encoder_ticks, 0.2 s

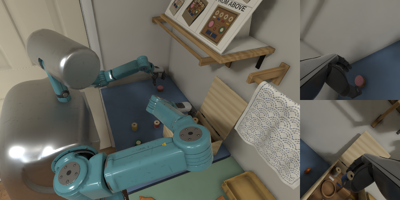R joints 118 19 -111 112 40 -82 109, 582 -52 172, 34 -3 -94, 94 -8 34, 24, tips 15 28 124, 21 65 125, 4 68 125. L joints 55 38 -28 94 22 -82 41, 651 347 108, 13 5 -99, -94 -32 -14, 61, tips 15 -9 124, 21 -85 125, 4 -85 125. Torso joints 209. Base. Camera 164 -501 807, 33 67 -67, 90 -43 2
3386,2268,781,3325,2507,1113,3289,24,15,28,124,21,65,125,4,68,125,2675,2483,1730,3122,2294,1117,2515,61,15,-9,124,21,-85,125,4,-85,125,209,0,0,2048

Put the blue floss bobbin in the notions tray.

3362,2252,775,3240,2501,1117,3289,9,17,41,121,20,57,123,5,63,124,2675,2483,1730,3122,2295,1116,2514,62,15,-8,124,21,-85,125,4,-85,125,209,0,0,2048
